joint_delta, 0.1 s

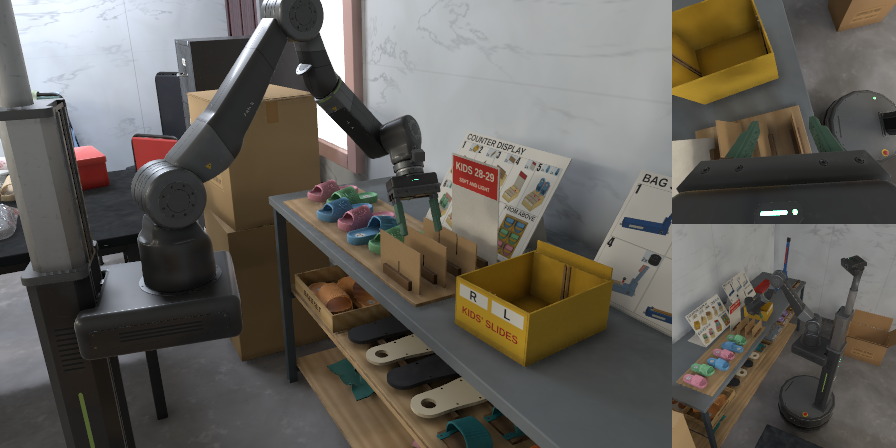R joints -19 50 86 -35 59 130, 591 6 162, 1 -52 -86, -100 -2 0, 71. Torso joints 525. Base. Camera 132 -1102 621, 22 91 -35, 97 -25 -4

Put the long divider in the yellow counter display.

R500500501500499500500 B530534545
